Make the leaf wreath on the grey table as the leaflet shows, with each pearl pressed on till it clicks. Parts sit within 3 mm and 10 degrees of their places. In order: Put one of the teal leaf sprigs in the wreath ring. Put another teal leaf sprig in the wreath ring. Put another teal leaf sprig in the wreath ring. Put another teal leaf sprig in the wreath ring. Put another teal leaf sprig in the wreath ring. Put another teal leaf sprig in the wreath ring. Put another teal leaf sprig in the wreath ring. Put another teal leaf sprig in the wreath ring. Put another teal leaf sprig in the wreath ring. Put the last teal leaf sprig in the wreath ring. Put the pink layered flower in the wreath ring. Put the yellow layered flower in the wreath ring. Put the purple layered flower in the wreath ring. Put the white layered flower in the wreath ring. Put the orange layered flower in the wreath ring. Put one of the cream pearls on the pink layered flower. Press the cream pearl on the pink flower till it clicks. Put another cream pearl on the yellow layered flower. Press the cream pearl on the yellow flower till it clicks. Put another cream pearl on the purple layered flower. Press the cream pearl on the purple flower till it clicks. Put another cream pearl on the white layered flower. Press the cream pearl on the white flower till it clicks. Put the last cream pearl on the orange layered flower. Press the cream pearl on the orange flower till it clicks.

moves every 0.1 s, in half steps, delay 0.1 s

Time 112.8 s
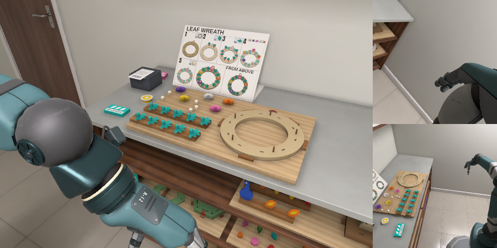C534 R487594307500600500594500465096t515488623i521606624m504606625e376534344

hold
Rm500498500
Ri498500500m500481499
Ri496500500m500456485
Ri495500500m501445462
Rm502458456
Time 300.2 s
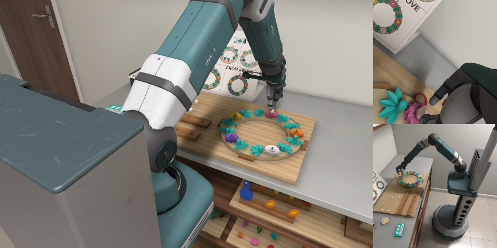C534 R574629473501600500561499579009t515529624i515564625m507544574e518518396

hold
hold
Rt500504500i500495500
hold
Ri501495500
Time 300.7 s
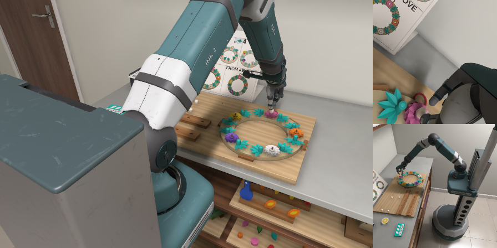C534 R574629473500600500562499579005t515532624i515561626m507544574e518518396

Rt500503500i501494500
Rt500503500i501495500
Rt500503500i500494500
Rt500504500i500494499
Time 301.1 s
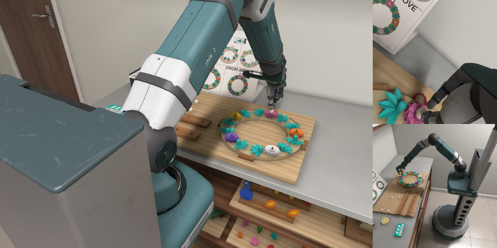C534 R574629473500600500562499579000t515535624i516555626m507544574e518518396

hold
Rt500504500
Rt500504500i500499500
R500502500t500504500
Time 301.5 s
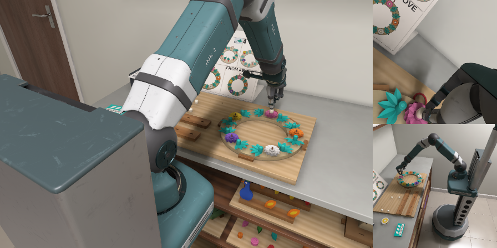C534 R574629473500600500562499579000t515539624i517552625m507544574e518518396

Ri500499500
R500504500t501508497i502491497m500500499
Rt500505498i501494498m500500497
R500504500
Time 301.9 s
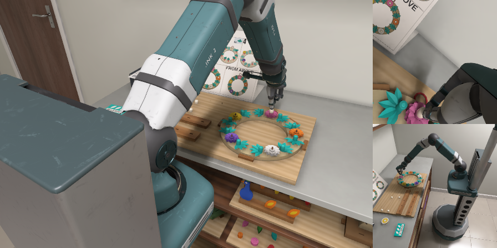C534 R574629473500600500562500579000t515540624i517551625m507544573e518518396

R500504500498500501500m500500497
R500504500m500500497
R499506498500500500500t501504499i501496499m500500497
R499510498
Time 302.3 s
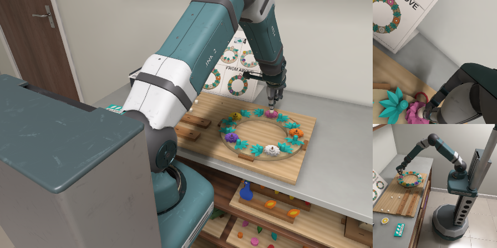C534 R574630473500600500562500579000t515540624i517551626m507544569e518519396

R499512498
R499516498
R497522495t501507498i501493498m500500501
R497526495
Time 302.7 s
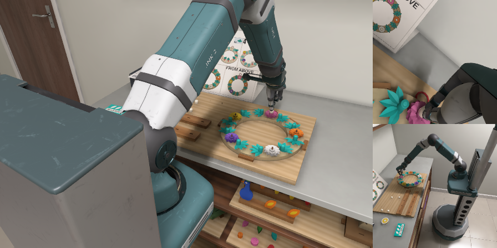C534 R574631473501600501562499579000t515540624i517551626m507544569e519519397

R496528493
R496528493m500500501
hold
Rt501507498
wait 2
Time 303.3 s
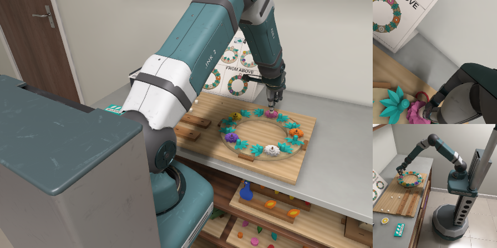C534 R574631473501600502562498579000t515540624i517551626m507544570e519519397

R497514495t501505498i501495498m500500501
R492498495t500497500i499503500m500500502
R478486500497498502500t500488500i498513500m500500504
R458478506498494501500t500485501i498515500
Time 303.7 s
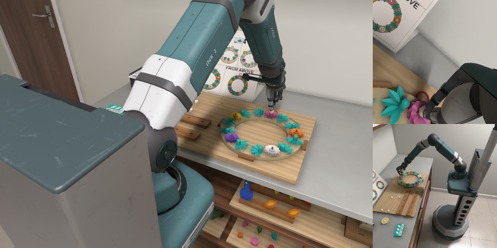C534 R570629473500600500561500579001t515534624i516558626m507544573e517518396

R427480516500488500500
R399492525500482500500
R378498532500478500500t500498500
R365500535500476500500
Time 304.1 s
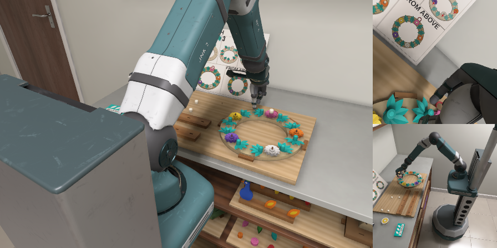C534 R552628477500600500551500586015t515526625i515568626m507544574e509512397

R360500534498474501500
R358500535500474500500
R358500535500474500500
R360502534498474501500
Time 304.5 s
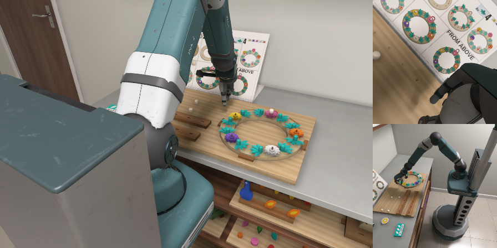C534 R524628484501600500534500594015t515526625i515568626m507544574e497510400

R373502532501476502500
R390506529501480502500
R424520519501486502500
R454534511
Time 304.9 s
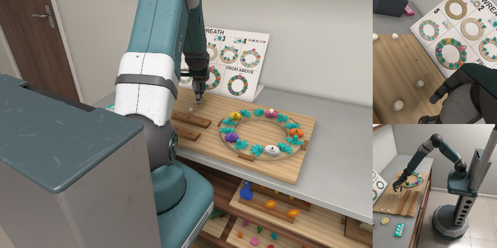C534 R502629489500600500520500598015t515526625i515568626m507544574e488511403

R479534504498498501500
R492524503500498500500
R497514499
hold
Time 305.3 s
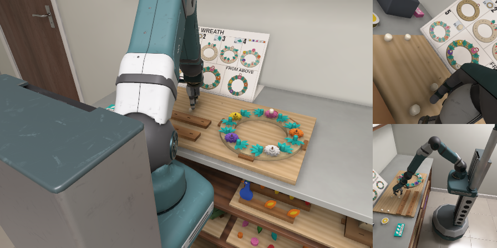C534 R499635490500600500518500598015t515526625i515568626m507544574e488514406

R500504500
hold
hold
hold
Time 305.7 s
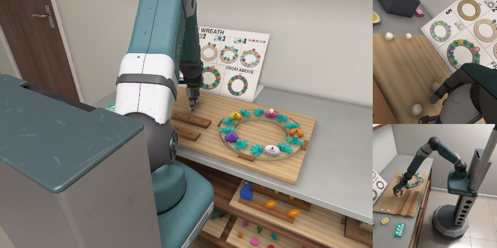C534 R499636490500600500518500598015t515526625i515568626m507544574e488514407

R493502500
R487506502500498500500
R485510503
R489514502500498500500
R494516502
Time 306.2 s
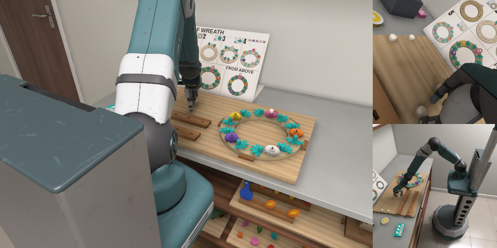C534 R497637490500600500517500599015t515526625i515568626m507544574e487516408

R496518501
R498516501
R500512500
hold
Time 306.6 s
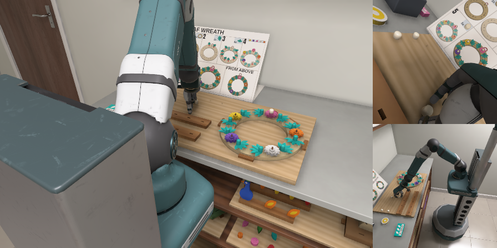C534 R496641491500600500517500599015t515526625i515568626m507544574e487518409

hold
Rt500507500i500493500
hold
Ri501492499
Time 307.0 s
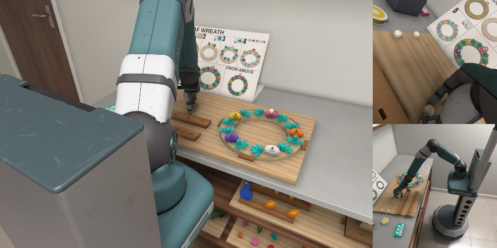C534 R496641491500600500517500599007t515532625i515563626m507544574e487518409

Rt500506499i501492499
Rt500505500i501493500
Rt500504499i500496499
Rt501507497i501493497m500500497
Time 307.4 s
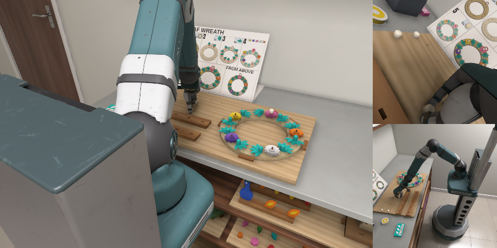C534 R496641491500600500517500599004t515533625i515560627m507544574e487518409

hold
Rt501510498i502491498m500500497
Ri501491498m500500497
hold
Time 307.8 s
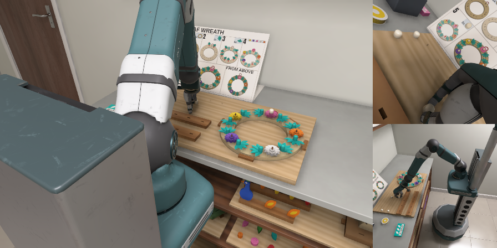C534 R496641491500600500517500599003t515533625i516559626m507544570e487518409

Rm500500497
hold
R500500500m500500497
R500494500
R500484500m500500497
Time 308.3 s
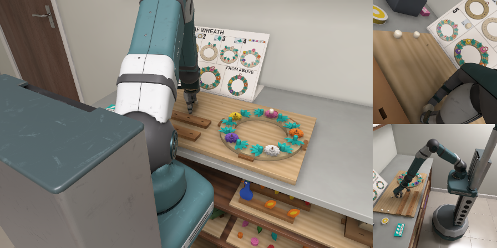C534 R496641491500600500517500599003t515533625i516559626m507544567e487517409

R500466500
R503454498
R518450491500504500500
R537458480500508500500
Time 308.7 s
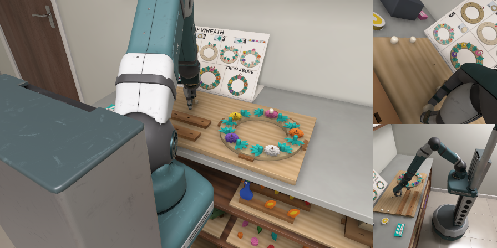C534 R497633490500600500517500599003t515533625i516559626m507544565e487512405

R567474468500514500500
R593490456498518501500
R612500449498522501500
R619506444500524500500
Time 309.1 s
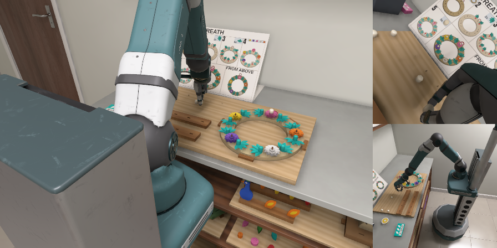C534 R512628483500600500528500596003t515533625i516559626m507544565e493508399

R614508445500524500500
R604506451500522500500
R575504465500516500500
R545502478499508498500
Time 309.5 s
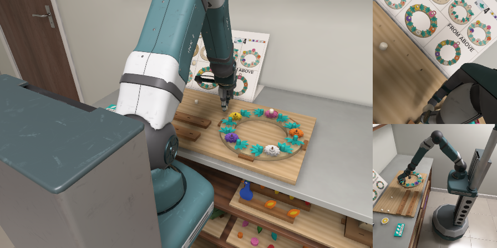C534 R535630472499600500545500589003t515533625i516559626m507544565e502508396

R525502486499504498500
R515500493
R508500497
hold
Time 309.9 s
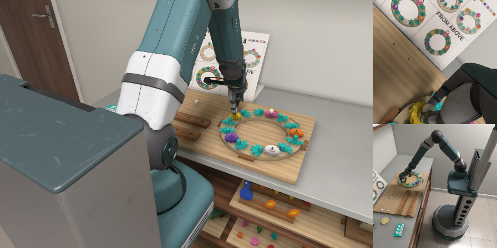C534 R538630470500600500546500589003t515533625i516559626m507544565e503508395

hold
hold
R502504499
R503508501
R501510502
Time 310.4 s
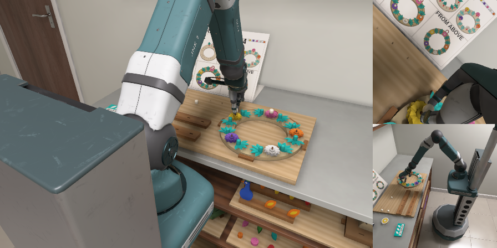C534 R539631470500600500546500589003t515533625i516559626m507544565e504508395

R500508500
R500508500
R500510500
R500510500
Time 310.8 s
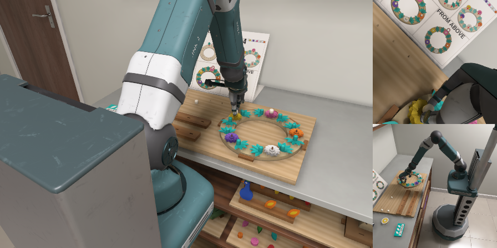C534 R539633470500600500546500589003t515533625i516559626m507544565e504510396

hold
R500502500
hold
hold
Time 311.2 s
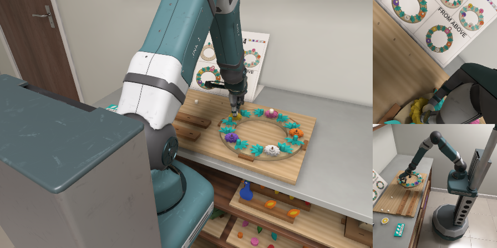C534 R539634470500600500546500589003t515533625i516559626m507544565e504510397

Rt500507498i501493498
Rt500502499i500498499
Rt500499500i500501500
Rt500497500i500503500
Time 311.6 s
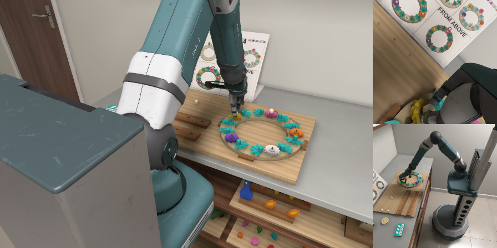C534 R539634470500600500546500589004t515533625i515560626m507544565e504510397

Rt500495500i499505500
Ri499505499m500499503
Rt500498499i500503499m500498504
Rt500501500i500500499m500500507
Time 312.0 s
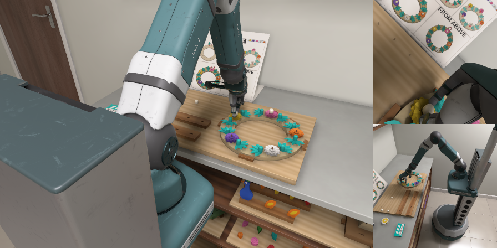C534 R539634470500600500546500589011t515528625i515565625m507543567e504510397

Ri500499500
Rt500501500m499501504
R500498500
R500494500m500500502
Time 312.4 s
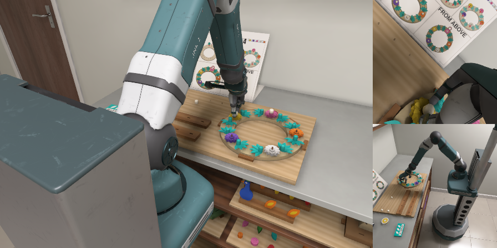C534 R539634470500600500546500589009t515529625i515564625m506544572e504510397

R500490500m500500502
R502484499
R501478497
R499480498
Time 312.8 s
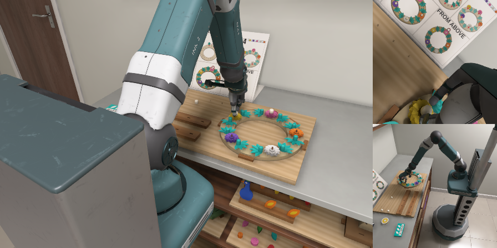C534 R539631470500600500546500589009t515530625i515564625m506543574e504508395

R500488500
R500494500
hold
hold
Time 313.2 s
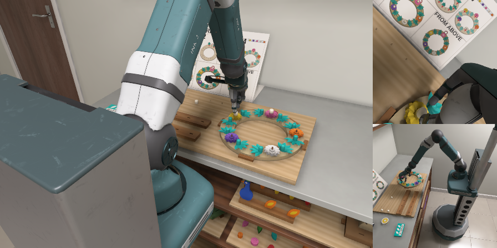C534 R539629470500600500546500589009t515530625i515564625m506543574e503507394

hold
Rt500506500i501495500
hold
Rt500506500i500495500
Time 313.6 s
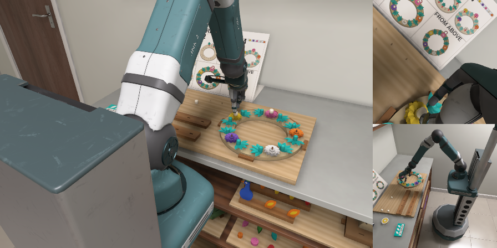C534 R539629470500600500546500589004t515533625i516561625m506544574e503507394

Rt500505500i500495500
Rt500505500i500495500
Rt500505500i501495500
Rt500505500i501495500
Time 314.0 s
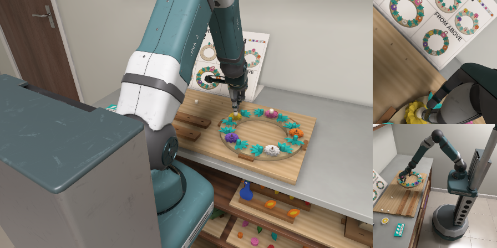C534 R539629470500600500546500589000t515540625i516555626m506544574e503507394

Rt500502500
Rt500510497i501491497m500500499
R500502500t502521491i504480491m500500497
Rt502524489i504478489
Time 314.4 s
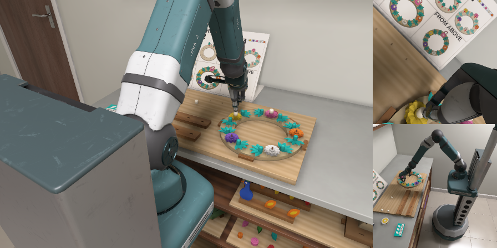C534 R539629470500600500546500589000t515542624i517552625m506544573e503507394

R501504502t502515494i503486494m500500497
R500504500t501505498i501495498m500500497
R500504500t501502499i500498499m500500497
R500504500i499498499m500500497
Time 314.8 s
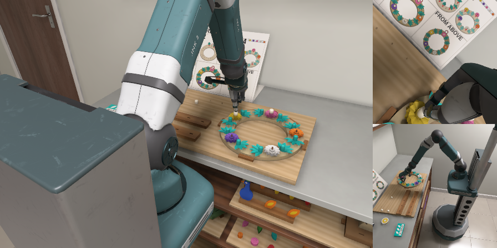C534 R539630470500600500546500589000t515542624i517553625m506544569e503508395

R500504500t500503498i500498499m500500497
R500508500m500500498
R499510498m500501500
R499512498t501503499m500500501
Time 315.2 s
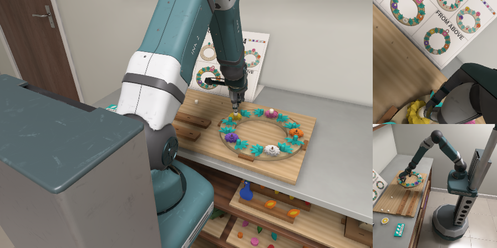C534 R539631470500600500546500589000t514542623i517553625m506544567e504508395

R499518496t502514495i502487495
R498524494
R497526495t501509497i501491497
R497528495t501506499i501494498m500500501
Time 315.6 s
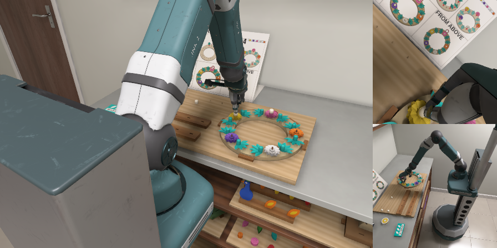C534 R539631470501600501546499589000t514542623i517553625m506544568e504509396

Ri501493498m500500502
R498528494i501494498
Rt502507498i501493498
hold
R498526494m500500501
R497512495t501502499i500498499m500500502
R495496496t501491500i499507500m500500503
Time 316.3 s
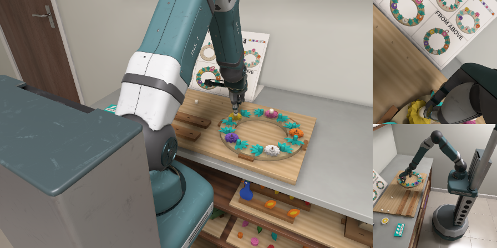C534 R539631470501600501546498589000t514542624i517553626m506544570e504509396

R485486510498498501500t501484500i498514500m500500504
R470478531498492501500t500485501i498514500
R445482562500486500500i499509500
R425492587500480500500t500496500
